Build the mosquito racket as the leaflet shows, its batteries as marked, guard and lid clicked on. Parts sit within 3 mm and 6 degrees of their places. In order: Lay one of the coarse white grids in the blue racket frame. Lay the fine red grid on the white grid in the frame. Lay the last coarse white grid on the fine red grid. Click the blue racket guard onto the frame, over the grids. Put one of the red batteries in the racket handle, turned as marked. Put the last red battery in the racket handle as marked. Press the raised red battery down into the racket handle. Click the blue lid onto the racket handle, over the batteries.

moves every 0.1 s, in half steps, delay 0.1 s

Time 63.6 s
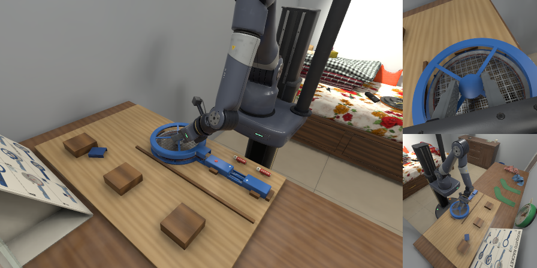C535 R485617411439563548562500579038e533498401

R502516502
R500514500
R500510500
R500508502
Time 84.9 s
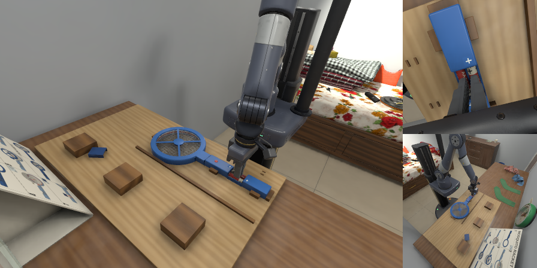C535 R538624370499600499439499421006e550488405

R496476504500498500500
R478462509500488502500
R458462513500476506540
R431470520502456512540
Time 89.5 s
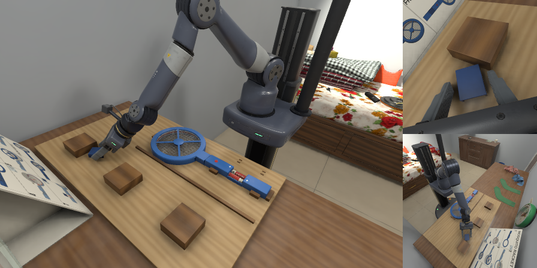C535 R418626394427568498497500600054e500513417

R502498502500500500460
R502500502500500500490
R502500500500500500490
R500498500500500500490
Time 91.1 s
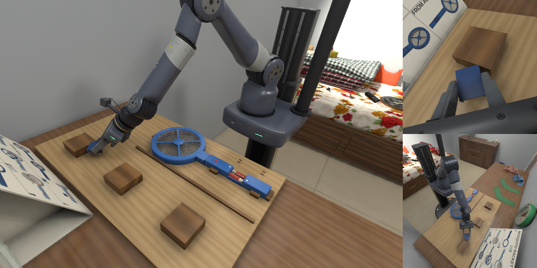C535 R418619394427568498497500600039e503508418

R576480488500508498500
R592486484500510498500
R600490481500514498500
R602494483500516496500
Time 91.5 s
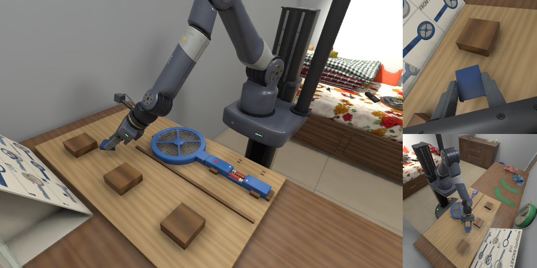C535 R433614391428569501502501600039e512501416

R602496483500516496500
R602498483500518496500
R600498483500520496500
R600500481498522494500
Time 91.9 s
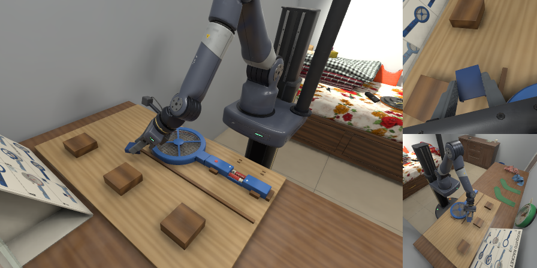C535 R455613386430570510515501599039e524496409

R600500481498522494500
R602500481498522494500
R600500481500522496500
R600502481500522496500
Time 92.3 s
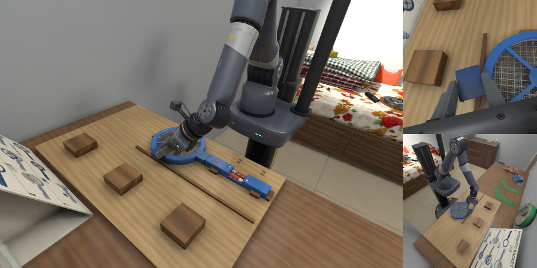C535 R477613382435573520531502595039e536494404

R602504481498522494500
R602504481498520494500
R600502481498518494500
R599504479498518496500
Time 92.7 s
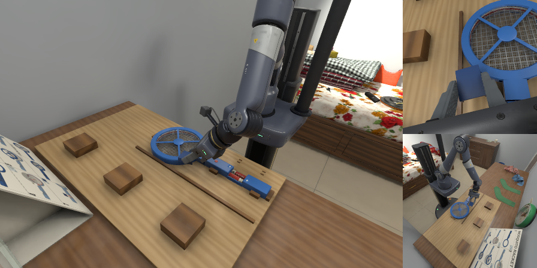C535 R499614378441575529545501589039e547494398

R597506479500518496500
R597506479500516496500
R595508479498514496500
R592510482498510496500
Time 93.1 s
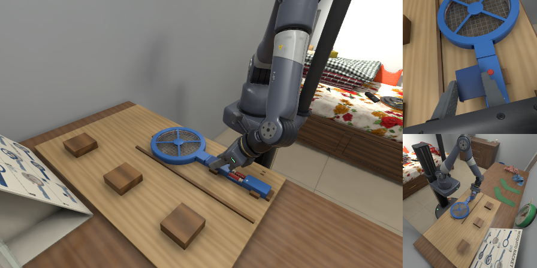C535 R518614374446576535555501584039e559495394

R570512486500506498500
R548512491500504498500
R524508495
hold
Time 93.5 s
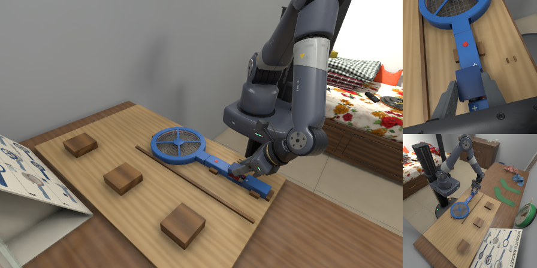C535 R537617370450577538560500580039e567498391

hold
hold
R498502504
R498506506
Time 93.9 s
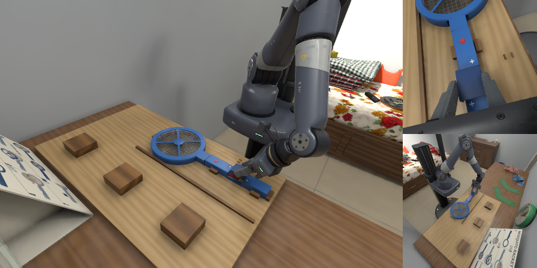C535 R538618369450578538561500580039e567498391

R498508506
R498508504
R496506504
R494502504
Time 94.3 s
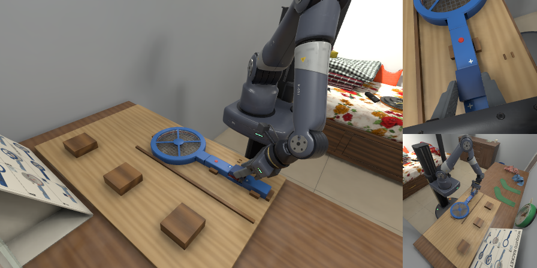C535 R538619370450578538561500580039e567499390

R496504504502502504500
R498508502506500508500
R500510500510500512500
R502508500510500514500
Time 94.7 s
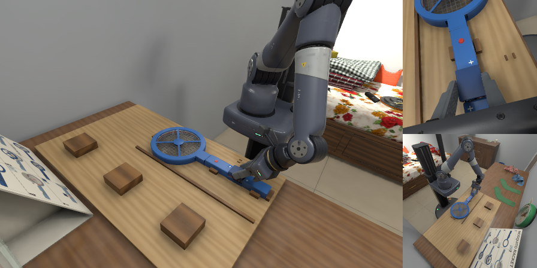C535 R537621371447574541561500579039e568501388

R502508500508500512500
R500506500504500506500
R500504502500500502500
hold
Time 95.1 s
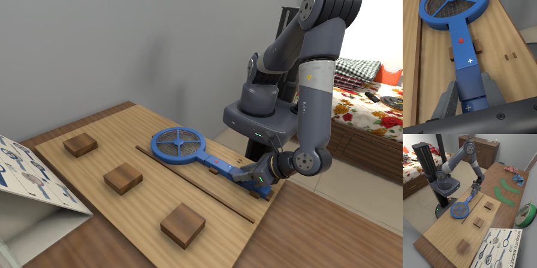C535 R538623370442568545561500579039e570506383

hold
R500504500
R500510500
R500514500
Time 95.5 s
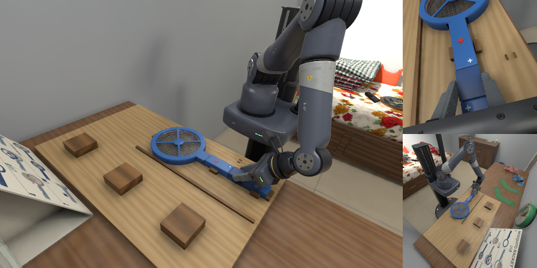C535 R538623370442568545561500579039e570507383

R500518500
R500520500
R500520500
hold
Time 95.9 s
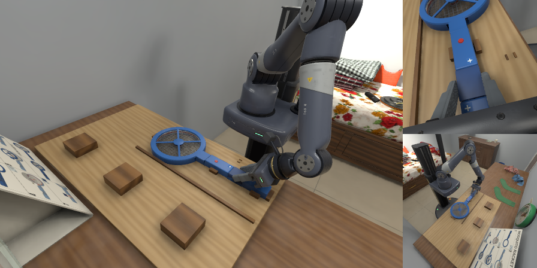C535 R538623371441567545561500579039e571508382

hold
hold
R500510500
R500504500498500496517
R500502500
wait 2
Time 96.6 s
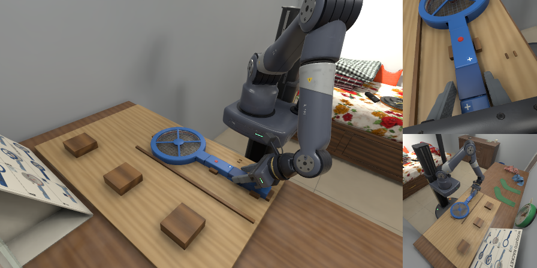C535 R538624370442568545561500579052e570507383

R500494502
R500476502
R500456502
R510444500
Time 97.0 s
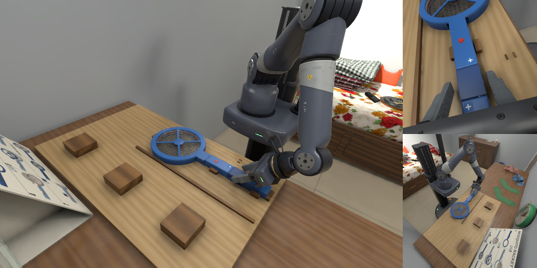C535 R538621370442568544561500579056e570505384

R522438497500500500514
R538434493
R550432491
R544442493
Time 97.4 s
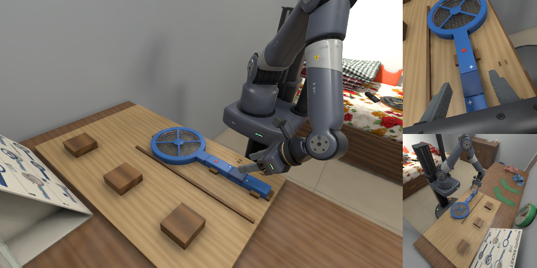C535 R543608369442569544561500579066e573498392

R528458495
R514476498
hold
hold
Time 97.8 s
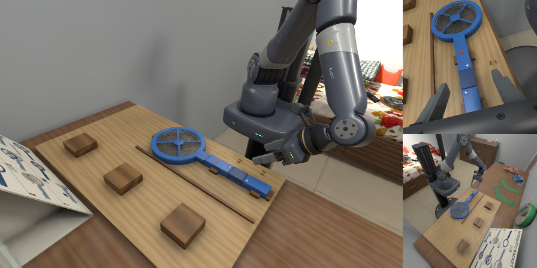C535 R550599367442568544561500579070e576493397

hold
hold
hold
hold
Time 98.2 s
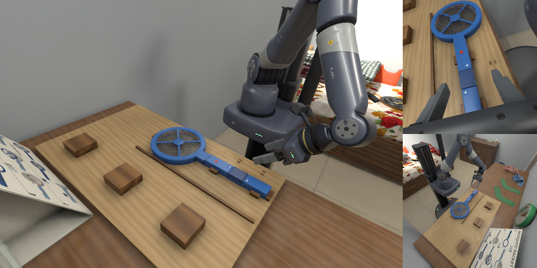C535 R550599367442568544561500579070e576493396

hold
hold
hold
hold
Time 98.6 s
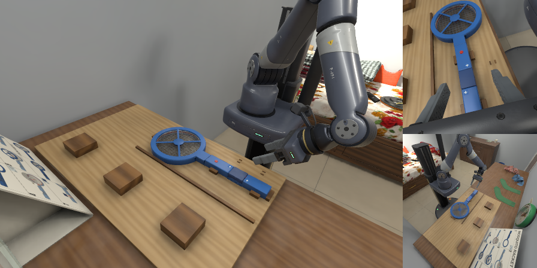C535 R550599367442568544561500579070e576493396

done
